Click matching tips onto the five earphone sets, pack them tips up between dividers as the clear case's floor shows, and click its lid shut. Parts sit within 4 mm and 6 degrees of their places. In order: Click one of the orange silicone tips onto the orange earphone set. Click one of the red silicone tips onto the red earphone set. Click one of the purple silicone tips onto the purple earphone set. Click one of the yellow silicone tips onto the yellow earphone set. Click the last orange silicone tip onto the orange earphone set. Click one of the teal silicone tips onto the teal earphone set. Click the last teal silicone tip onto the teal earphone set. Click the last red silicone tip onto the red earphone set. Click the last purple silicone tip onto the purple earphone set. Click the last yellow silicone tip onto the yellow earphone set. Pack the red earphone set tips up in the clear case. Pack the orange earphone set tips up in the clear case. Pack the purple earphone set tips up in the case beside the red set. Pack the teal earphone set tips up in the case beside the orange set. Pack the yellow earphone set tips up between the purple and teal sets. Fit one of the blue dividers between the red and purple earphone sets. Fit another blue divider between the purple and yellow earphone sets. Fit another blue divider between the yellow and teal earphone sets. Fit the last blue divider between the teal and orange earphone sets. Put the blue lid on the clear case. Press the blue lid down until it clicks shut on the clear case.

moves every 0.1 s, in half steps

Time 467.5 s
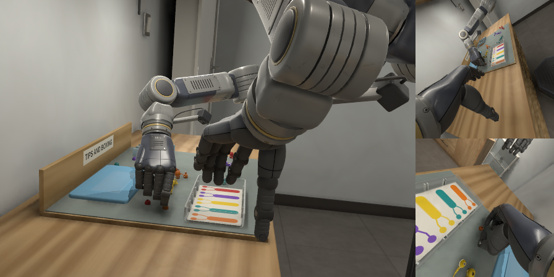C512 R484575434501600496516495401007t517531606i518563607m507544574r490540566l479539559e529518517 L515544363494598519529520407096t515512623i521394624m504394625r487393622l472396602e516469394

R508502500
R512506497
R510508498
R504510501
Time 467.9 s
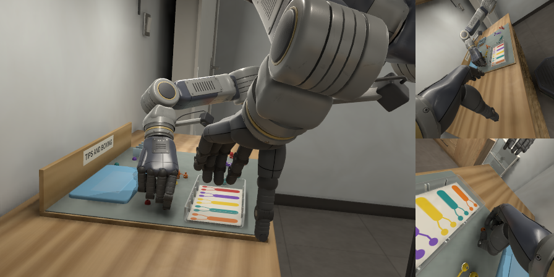C512 R485577433501600496516495401007t517531606i518563607m507544574r490540566l479539559e530519517 L515544363494598519529520407096t515512623i521394624m504394625r487393622l472396602e516469394

R502506502
hold
R502498502
hold
Rt500504500i500496500
R502500502t500505500
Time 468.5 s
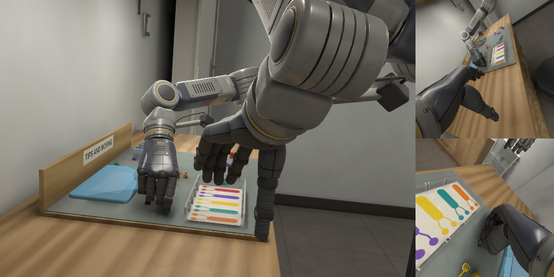C512 R485577433501600496516495401005t517533606i518561608m507544574r490540566l479539559e530520517 L515544363494598519529520407096t515512623i521394624m504394625r487393622l472396602e516469394

R502502502i500495500
R502502502i500495500
Ri500495500
Rt500497500i500499500
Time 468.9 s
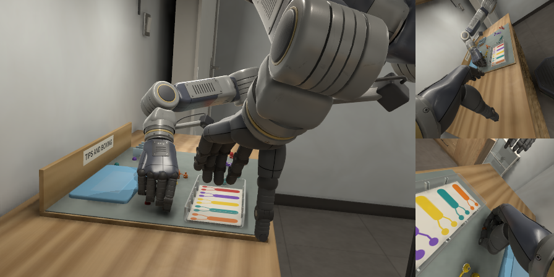C512 R485578433501600496516495401000t517535607i518557608m507544574r490540566l479539559e530520516 L515544363494598519529520407096t515512623i521394624m504394625r487393622l472396602e516469394

Rt500498499i500500499m500500499r500500499l500500499
Rt501501499i501498499m500500498r500500498l500501498
Rm500500497r500500497
hold
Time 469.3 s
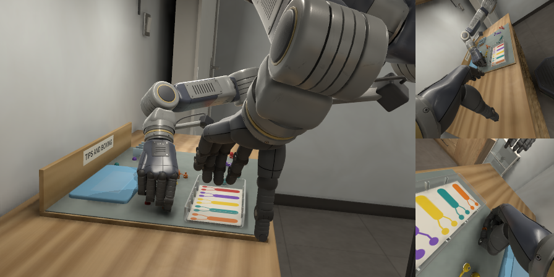C512 R485578433501600496516495401001t518534606i519556608m507544572r491540564l478540557e530520516 L515544363494598519529520407096t515512623i521394624m504394625r487393622l472396602e516469394

Rt500501500i500498499l501500499
R502498502m500500499
R502492502
R502484502
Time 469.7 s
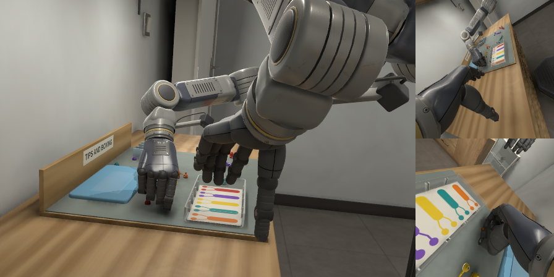C512 R485577433501600496516496401000t518534606i519555607m507544570r491540563l479540557e530520517 L515544363494598519529520407096t515512623i521394624m504394625r487393622l472396602e516469394

R502482502
R502484502t500502500
Rr499501499
Rt500503500i500498501m500500504r499500503l500499503
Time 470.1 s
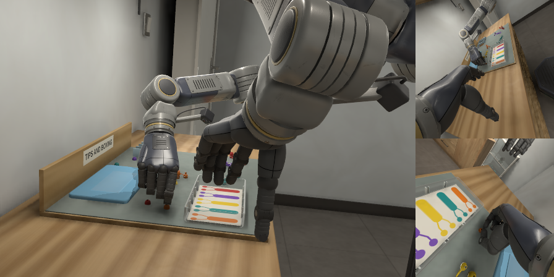C512 R485574433501600496516496401000t518536606i519555607m507544570r490541563l479540557e529519517 L515544363494598519529520407096t515512623i521394624m504394625r487393622l472396602e516469394

Rt500504500i500496501
Rt500504500r500500503
R502498502t500499500i500502500
R494494501t500492501i499511499
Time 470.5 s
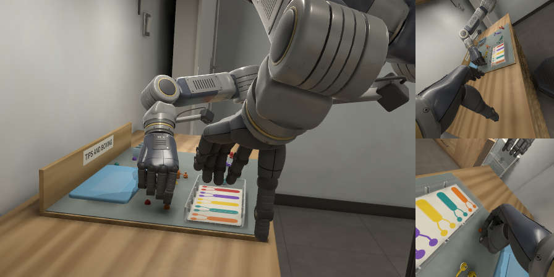C512 R485574433501600496516496401000t518538606i519553608m507544574r490540566l479539560e529519517 L515544363494598519529520407096t515512623i521394624m504394625r487393622l472396602e516469394

R482490502
R478490503
R480494502t500498499
R486496501t500499499
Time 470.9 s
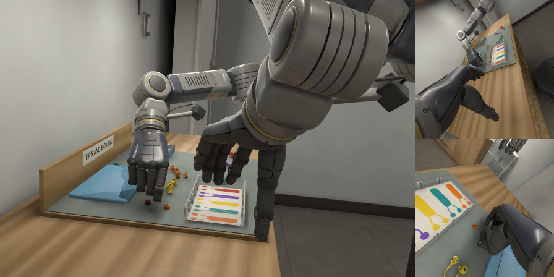C512 R480573433501600496516495401007t518531606i518563607m507544574r490540566l479539560e528517514 L515544363494598519529520407096t515512623i521394624m504394625r487393622l472396602e516469394

R496498501
hold
hold
R513500501500510500500
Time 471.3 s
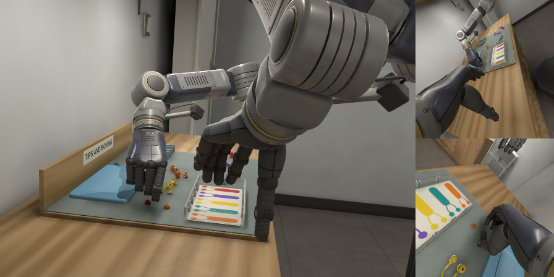C512 R480573433501600496515495401007t518531606i518563607m507544574r490540566l479539560e528517513 L515544363494598519529520407096t515512623i521394624m504394625r487393622l472396602e516469394

R526502498500520500500
R536506498500526502500
R538508498500530502500e512506546
R532506497500524500500e509500533
